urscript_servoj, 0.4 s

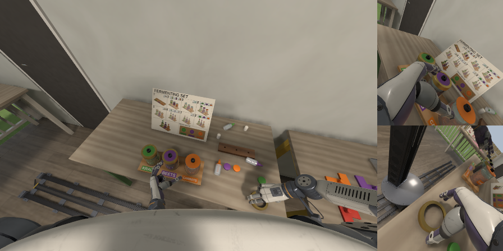R joints 11 83 -72 102 127 -32 -117, 220 -368 40, 0 0 -100, -3 100 0, 96, tips 15 -11 123, 24 104 125, 6 105 125, -10 40 66, -21 39 60. L joints -43 14 -32 121 89 36 -15, 322 87 173, 75 -56 -34, -60 -80 0, 96, tips 15 11 123, 24 -105 125, 6 -105 125, -10 -40 66, -22 -40 59. Torso joints 915. Base. Head 0 52. Camera 125 0 769, 62 0 -79, 0 -100 0
servoj([0.1839, 1.4401, -1.2520, 1.7857, 2.2159, -0.5634, -2.0384]) # right
rq_move(0) # right
set_thumb([0.015, -0.011, 0.123]) # right
set_index([0.024, 0.104, 0.125]) # right
set_middle([0.006, 0.105, 0.125]) # right
set_ring([-0.010, 0.040, 0.066]) # right
set_little([-0.021, 0.039, 0.060]) # right
servoj([-0.7449, 0.2427, -0.5512, 2.1181, 1.5542, 0.6240, -0.2541]) # left
rq_move(0) # left
set_thumb([0.015, 0.011, 0.123]) # left
set_index([0.024, -0.105, 0.125]) # left
set_middle([0.006, -0.105, 0.125]) # left
set_ring([-0.010, -0.040, 0.066]) # left
set_little([-0.022, -0.040, 0.059]) # left
set_torso([0.915])
set_base([0.000, 0.000, 0.0000])
set_head([-0.0016, 0.9070])

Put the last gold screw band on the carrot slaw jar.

servoj([0.2371, 1.3781, -1.3320, 1.7118, 2.2403, -0.5492, -2.0850]) # right
servoj([-0.7463, 0.2431, -0.5512, 2.1203, 1.5542, 0.6241, -0.2546]) # left
set_thumb([0.015, 0.011, 0.124]) # left
set_little([-0.021, -0.039, 0.059]) # left
set_base([0.000, 0.000, -0.0002])
